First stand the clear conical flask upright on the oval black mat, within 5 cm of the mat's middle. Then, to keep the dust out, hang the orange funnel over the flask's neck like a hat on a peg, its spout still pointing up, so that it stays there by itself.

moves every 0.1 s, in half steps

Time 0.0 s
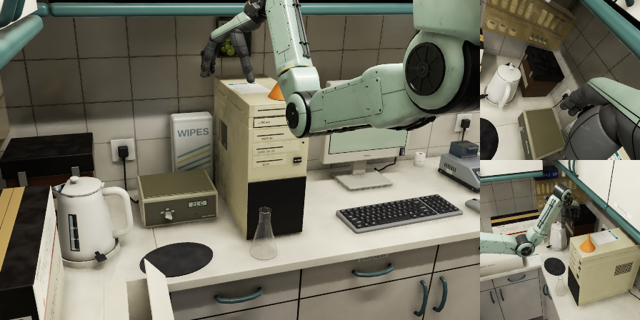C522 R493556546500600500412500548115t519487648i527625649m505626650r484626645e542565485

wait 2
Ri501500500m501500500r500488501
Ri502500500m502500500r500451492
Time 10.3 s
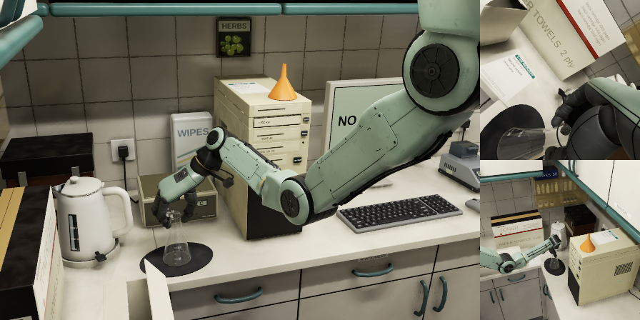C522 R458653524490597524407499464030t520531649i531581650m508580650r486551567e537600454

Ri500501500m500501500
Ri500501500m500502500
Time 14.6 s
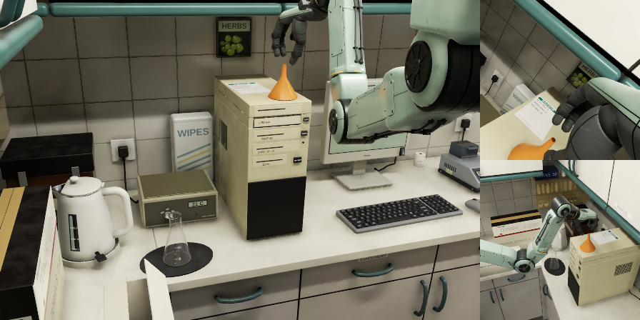C522 R535545568487597520449476583039t519527649i531585650m508585650r487548580e566570488

R504500502
hold
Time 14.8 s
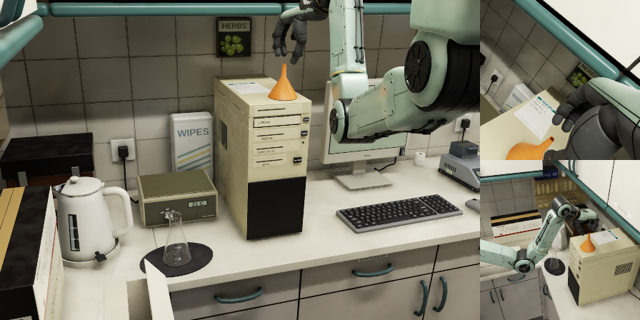C522 R535545568487597520449476583039t519527649i531585650m508585650r487548580e566570488

hold
R498516504
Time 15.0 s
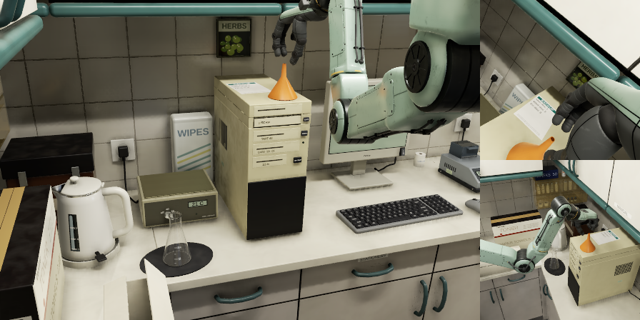C522 R535546568487597520449476583039t519527649i531585650m508585650r487548580e566570488

R496532510t500501500i500498500m500498500
R494540510t500502500i500499500m500499500
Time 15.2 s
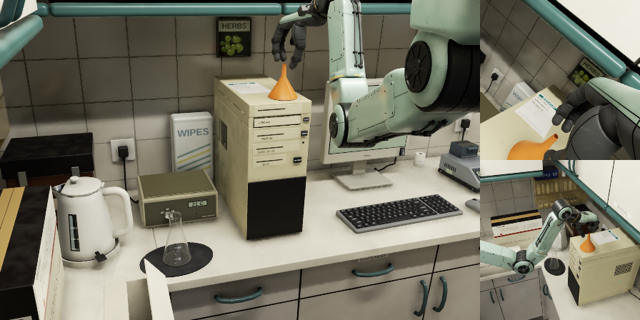C522 R535550569487597520449476583038t520527649i531584650m508584650r487548580e566572487

R494538510t500506499i500497499m500498499r500500498
R496532506t500502500i500497500m500498500r500500501
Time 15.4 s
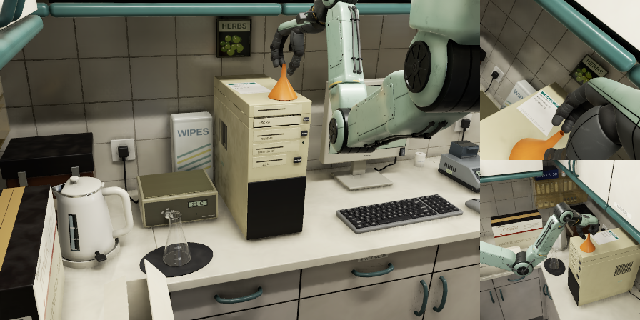C522 R534554571487597520449476583034t520530648i531583649m508583649r487548579e566574486

R498522504i500499500m500499500r500500501
Rt500502500i500499500m500499500r500501500
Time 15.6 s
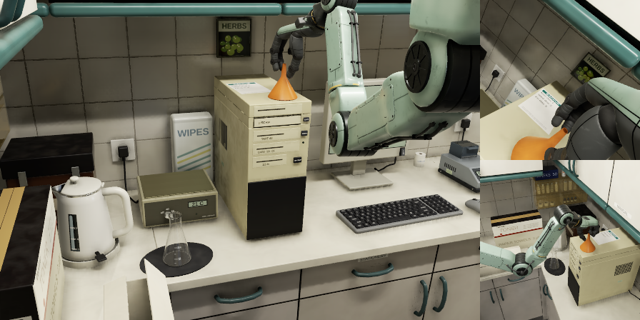C522 R534556571487597520449476583033t519530648i531582650m508583649r487548580e566576485

R500502500t500500501m500499500r500500499
Rt500499500i500501500m500500501
Rt500504499i500498500m500498500
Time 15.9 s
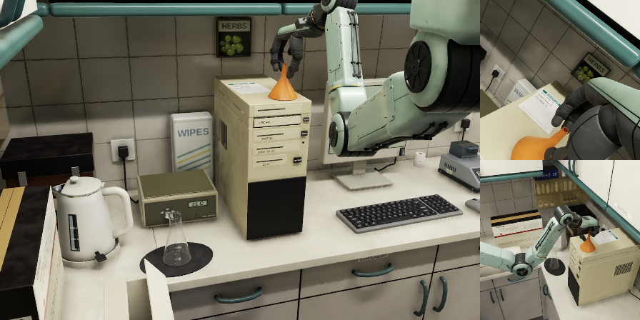C522 R534556571487597520449476583033t520530649i531582650m508582650r487548579e566576485

Rt500503500i500499500m500499500r500500501
Rt500504500i500496500m500496500
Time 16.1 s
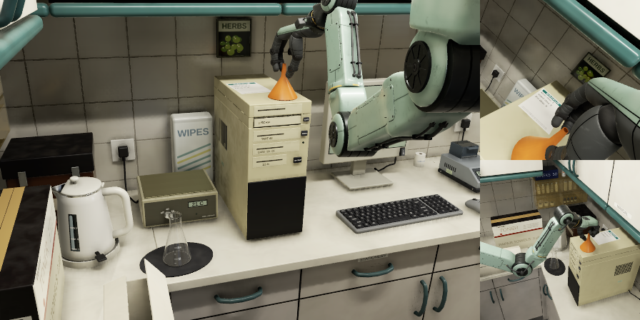C522 R534556571487597520449476583028t520533648i531581650m508581650r487548580e566576485

Rt500503500i500496500m500495500
Rt500504500m500495500
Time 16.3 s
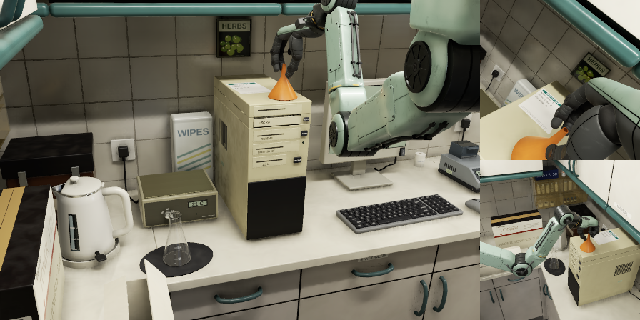C522 R534556571487597520449476583023t520535648i531578650m508577650r487549580e566576485

Ri500496500m500495500
Rt500503500i500496500m500495500
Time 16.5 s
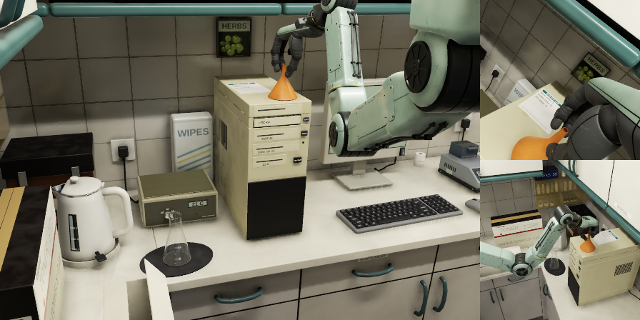C522 R534556571487597520449476583019t520537649i531576650m508574650r487549580e566576485

Rt500503500i500496500m500495500
Rt500504500i500496500m500495500
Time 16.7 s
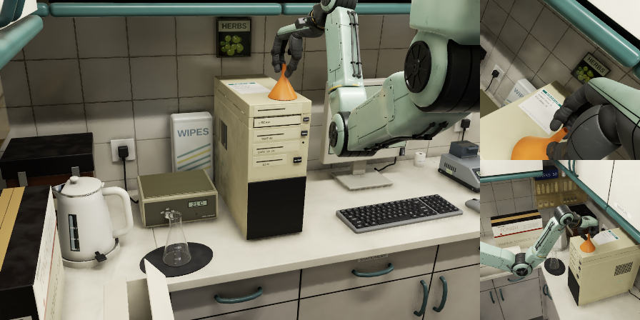C522 R534556571487597520449476583014t520539649i531573650m508571650r487549580e566576485

Ri500496500m500495500
Rt499504500i500496500m500495500
